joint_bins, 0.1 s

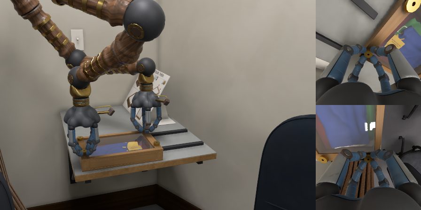R joints 40 77 -147 134 36 -64 -106, 303 -160 74, 0 0 -100, -76 -65 0, 25, tips 0 -23 179, 22 0 179, 1 22 179, -22 0 179. L joints 23 37 -78 88 36 -96 135, 603 -22 74, 0 0 -100, -19 -98 0, 23, tips 0 22 179, 21 0 179, 0 -21 179, -21 0 179. Torso joints 504. Base. Camera 154 -1293 587, 35 89 -29, 93 -37 1

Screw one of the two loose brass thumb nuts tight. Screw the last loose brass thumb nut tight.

136 123 131 128 128 122 139 8 128 133 125 122 128 124 128 122 124 134 128 124 129 131 123 128 132 130 112 7 128 126 126 125 128 126 128 131 126 131 128 126 128 128 128 128
